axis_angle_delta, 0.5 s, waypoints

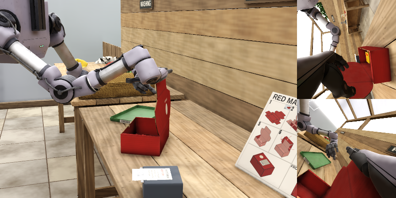R 614 -20 236, 8 56 -83, -3 83 56, 29, tips 55 104 74, 30 143 97, 5 153 102, -20 144 98, -44 123 85. L 549 177 190, 75 -51 -41, 46 86 -22, 56, tips 15 -11 125, 24 -82 125, 5 -82 125, -14 -83 122, -35 -82 109. Base. Camera 838 -1385 523, -18 96 -23, 98 19 1

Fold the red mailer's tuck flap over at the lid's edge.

right position: -2.2 0.3 -1.5; rotation: 0.27 -0.95 0.13 3.0; gripper: 2.9; thumb: 0.0 0.0 0.0; index: 0.0 -0.1 0.1; middle: 0.0 0.0 0.0; ring: 0.0 0.0 -0.1; little: 0.0 0.1 -0.1
left position: -0.1 0.1 0.0; gripper: 5.6; thumb: 0.0 0.0 -0.1; index: 0.0 0.0 0.0; middle: 0.0 0.1 0.0; ring: 0.0 0.0 0.0; little: 0.0 0.0 0.0
base: 0.0 0.0 0.0
